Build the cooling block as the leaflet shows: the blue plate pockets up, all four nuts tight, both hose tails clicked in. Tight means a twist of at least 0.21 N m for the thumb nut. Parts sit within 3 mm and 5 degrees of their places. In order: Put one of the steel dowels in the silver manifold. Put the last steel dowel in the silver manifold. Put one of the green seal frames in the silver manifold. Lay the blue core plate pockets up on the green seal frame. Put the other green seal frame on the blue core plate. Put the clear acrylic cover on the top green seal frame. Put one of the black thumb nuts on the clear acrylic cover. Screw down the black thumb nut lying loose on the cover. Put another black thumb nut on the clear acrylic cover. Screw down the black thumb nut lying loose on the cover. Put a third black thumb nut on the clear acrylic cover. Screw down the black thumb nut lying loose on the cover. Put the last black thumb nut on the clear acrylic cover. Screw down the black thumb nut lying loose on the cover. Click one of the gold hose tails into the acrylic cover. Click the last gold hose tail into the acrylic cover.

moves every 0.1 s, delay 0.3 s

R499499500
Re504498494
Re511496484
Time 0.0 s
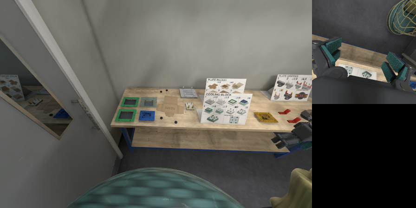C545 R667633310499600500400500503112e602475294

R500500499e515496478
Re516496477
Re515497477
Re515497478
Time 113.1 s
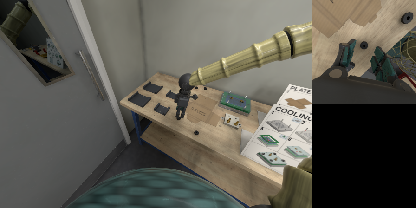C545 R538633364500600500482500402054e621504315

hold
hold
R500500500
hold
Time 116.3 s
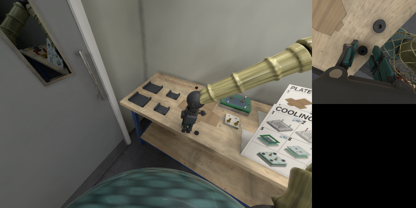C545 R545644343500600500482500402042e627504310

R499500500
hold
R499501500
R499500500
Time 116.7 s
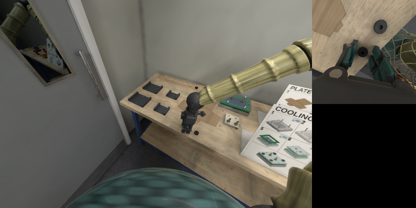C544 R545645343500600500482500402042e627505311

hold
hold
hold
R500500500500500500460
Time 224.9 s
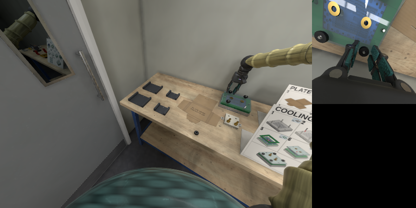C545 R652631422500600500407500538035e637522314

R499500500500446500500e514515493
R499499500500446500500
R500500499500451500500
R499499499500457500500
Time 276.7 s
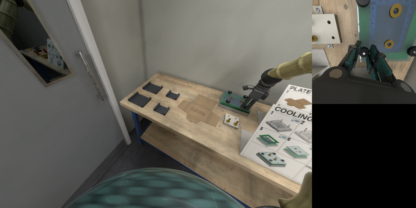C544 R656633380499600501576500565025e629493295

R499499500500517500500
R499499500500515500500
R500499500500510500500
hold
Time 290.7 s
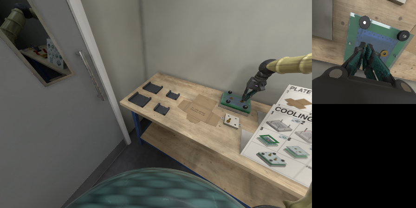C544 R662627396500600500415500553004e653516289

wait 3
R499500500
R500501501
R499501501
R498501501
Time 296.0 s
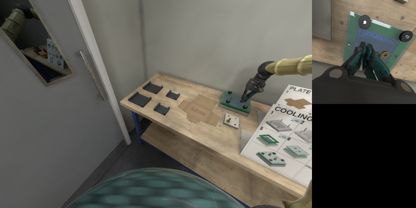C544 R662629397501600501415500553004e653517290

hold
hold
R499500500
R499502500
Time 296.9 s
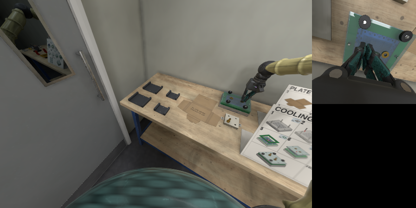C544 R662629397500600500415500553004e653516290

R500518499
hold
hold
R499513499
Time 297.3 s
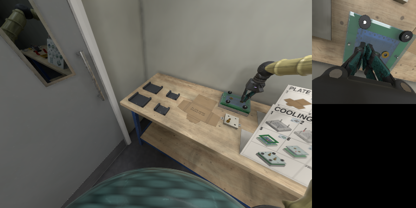C544 R662630397500600501415500553004e654517290

R499508499
R499503499
R499499500
hold
hold
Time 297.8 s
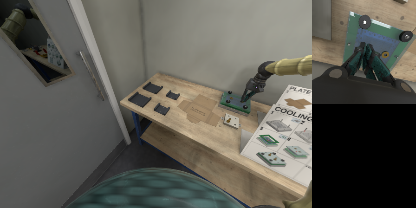C544 R662629397500600500415500553004e653517290

R499499500
R499500499500500500524
hold
hold
hold
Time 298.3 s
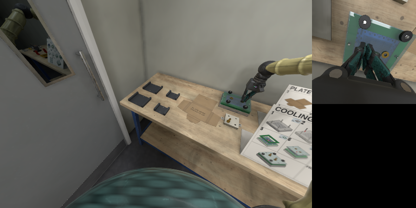C545 R662629396500600500415500553004e653516289

hold
hold
R499493500
R498486499500500500504
R495475495e500490489
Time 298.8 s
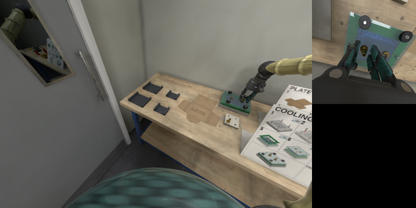C545 R662630396500600500415500553030e653516289

R489469489e500486482
R477476478
R465491468
R460498464e499481474
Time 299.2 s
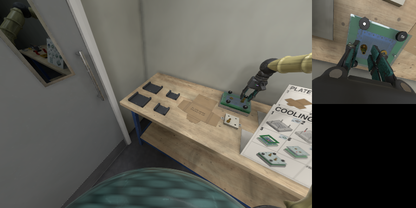C545 R661624395500600500415500553034e653514286

R460500462
R460500462
R460500462499499501500e495484478
R460500463e495485479
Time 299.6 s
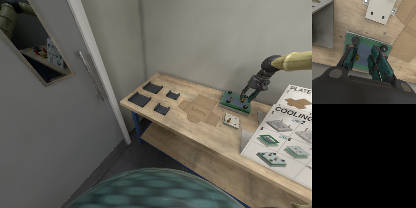C545 R649618383501600501415500553034e652505275

R461502463e493485481
R465508467e493488488
R471516473e495493497
R483523484e498500507
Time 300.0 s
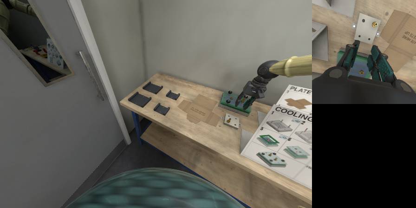C545 R632618367500600501415500553034e650497265

R494526495e501506513
R499521499e502508512
R500513500e502505507
R499505499e501502504
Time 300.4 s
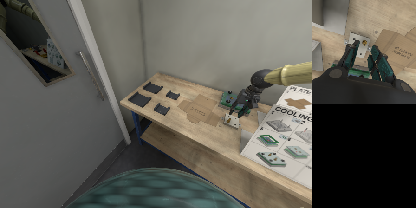C544 R620624356500600501415500552034e648494264

Re501501501
R499500500
hold
R500500500
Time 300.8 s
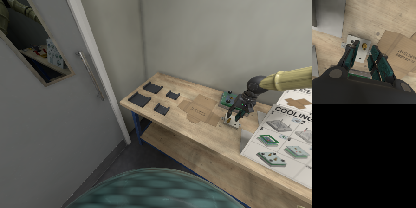C544 R620631356500600500415500553034e648496267

hold
hold
R499505500500500500492
R499510500
R499516500
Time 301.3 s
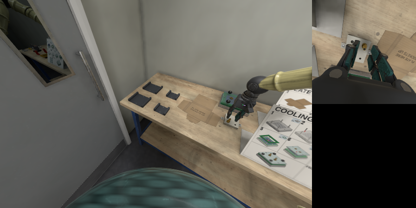C545 R620631356500600500415500553034e648496267

R499518500500500499500e500506512
R500515500
R500509500
hold
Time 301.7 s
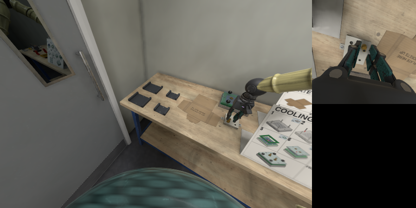C545 R620635356500600500415500552026e648497270

hold
R499500500500500500474
hold
hold
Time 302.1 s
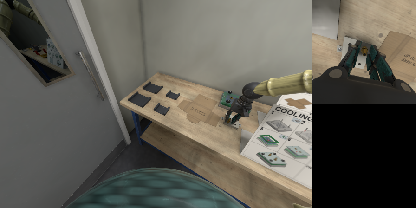C545 R620639356500600500415500553026e648498273

hold
hold
hold
R499493499
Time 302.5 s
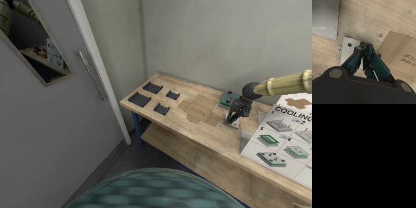C545 R620640356500600500415500553006e648498273

R500485500
R500472501e500492484
R502463505e501491480
R508459515e500494485
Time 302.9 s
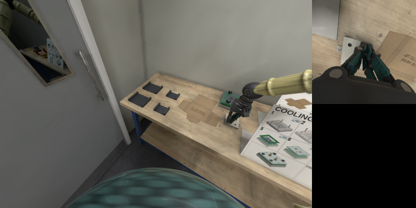C545 R620639355500600500415500553005e648498272

R514462527e500499496
R519474538e501506511
R524487545e501511524
R526497548e500515531
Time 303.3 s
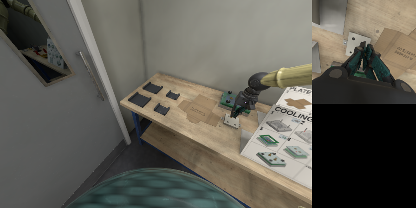C544 R622625359500600501415500553005e648495266

R526500549e499516533
R525500548e498517534
R525499548e496517534
R524500546e495517533
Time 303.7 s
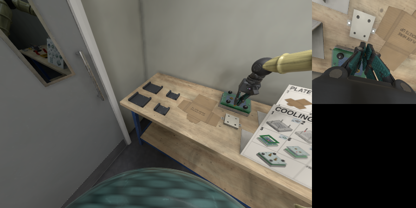C545 R631617377500600499415500553005e648499274

R522502542e494518532
R516510530
R509517517
R504517507
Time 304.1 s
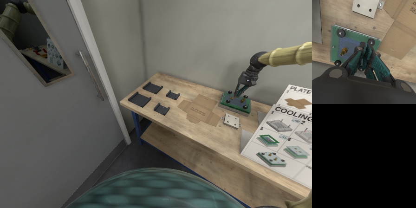C545 R642617397500600499415500553005e647507289

R500512501
R499506500
hold
hold
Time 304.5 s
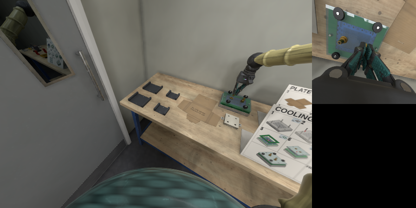C545 R647623406500600499415500553005e645512297

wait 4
R499500499
R499501498
R499503498
R499504499
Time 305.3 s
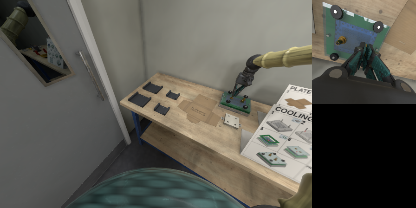C545 R647624406500600500415500553005e645513298

R499504499
R499504499
R499504500
R499503500
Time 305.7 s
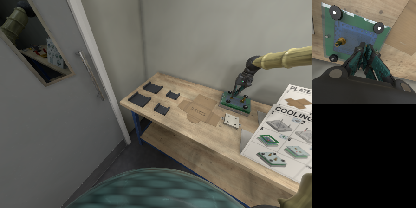C545 R647626405500600500415500553005e645513298

hold
R500504500
R500500500
hold
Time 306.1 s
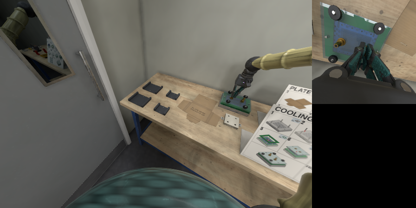C544 R647627406501600500415500553005e645514299

hold
hold
R499500500
hold
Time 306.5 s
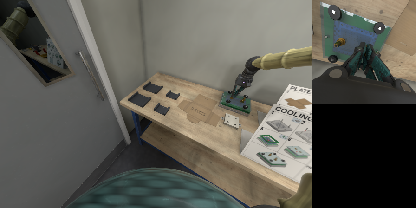C545 R647627405500600500415500553005e645513298

hold
R500501501
hold
R499501502
R498500500
R497499499
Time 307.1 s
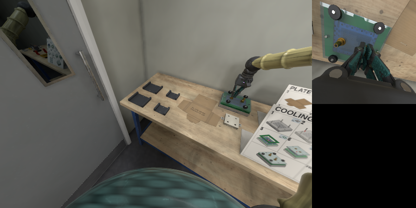C544 R647627406500600500415500553005e645514299

R497499498
hold
R498499497
R499499497
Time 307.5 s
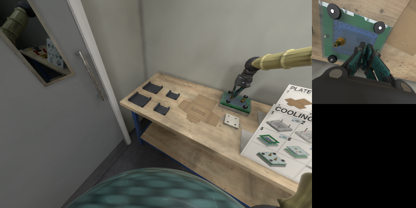C545 R646628406501600500415501553005e645513299

R500499497
hold
R500499498
R501500499
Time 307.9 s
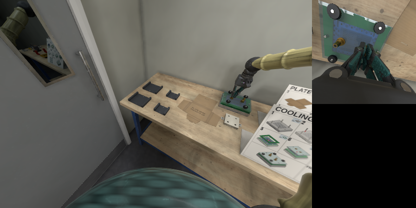C545 R647628405501600501415500553005e645513298

R500500500
R500500501
R499500500
hold
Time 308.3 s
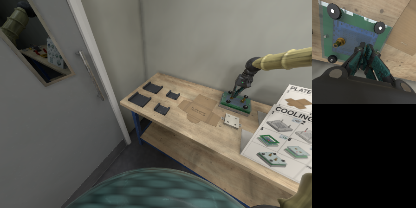C545 R647628406500600501415500553005e645514298

R499499499
R499499498
hold
hold
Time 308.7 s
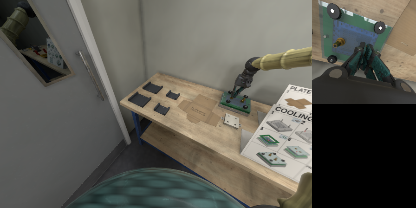C545 R647628406500600500415500553005e645514299

R499502499
R499505499
R499508500
R499509500
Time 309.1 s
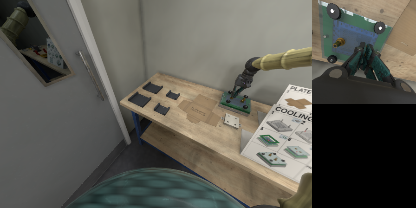C545 R647628406500600501415500553005e645513298

R499510500
R500513500500500501500
hold
hold
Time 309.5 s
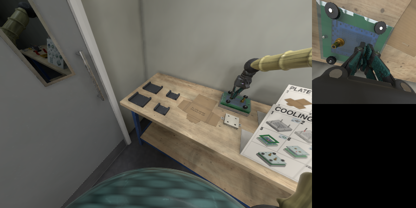C544 R647629406501600500415500553005e645514300

R499512499
hold
hold
R499508499
R499504499
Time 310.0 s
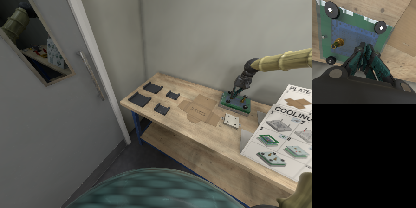C544 R647630406500600500415500553005e645515301

R499501499
R499498500
R499497500
Re503502499
hold
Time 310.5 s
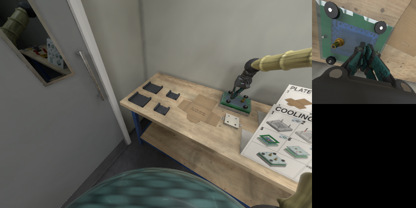C545 R647629406500600500415500553005e645514299

hold
R499498500
R499499499500500500524
hold
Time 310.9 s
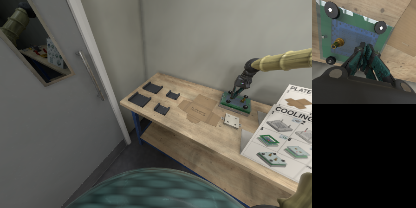C545 R647630406500600500415500553005e645515299

R499500499
hold
R499500500
hold
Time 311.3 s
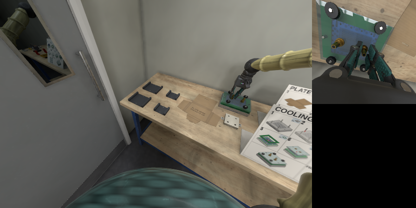C545 R647630406500600500415500553029e645515299

hold
R499495500
R500488500
R500478499
R498469498500500500530
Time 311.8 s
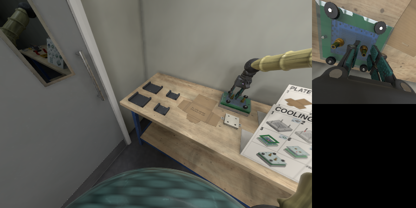C545 R647630406500600500415500553030e645515299

R495462494e499485485
R492459488e500482479
R488466481e500481477
R486473478e500482477
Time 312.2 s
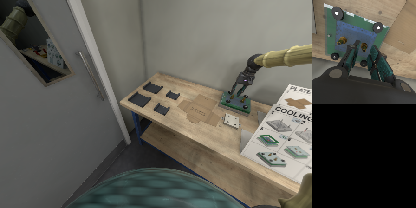C545 R647621405500600500415499553031e645511297

R486481480e500486480
R489486483e500490484
R493492489
R495495493
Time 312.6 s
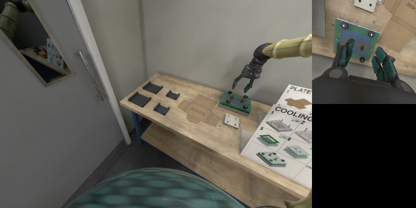C544 R642607399500600501415499553060e645503287

hold
hold
R499499500
hold
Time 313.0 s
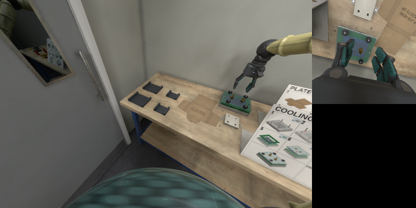C544 R639602393500600501415500553060e645499281

hold
hold
hold
hold
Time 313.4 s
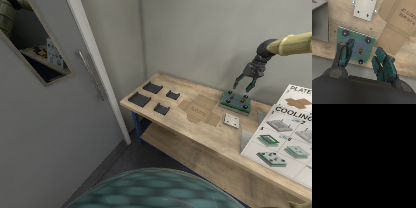C545 R639602393500600500415500553060e645499281

hold
hold
hold
hold
